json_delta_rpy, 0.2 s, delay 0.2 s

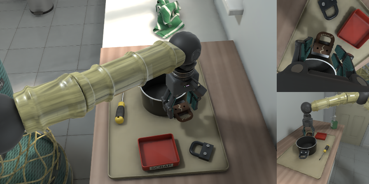R 850 -57 95, 1 0 -100, -87 -50 -1, 71. Camera 845 -688 836, -13 67 -73, 99 14 -5

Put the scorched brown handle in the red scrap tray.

{"arm": {"grip": 0.43}}
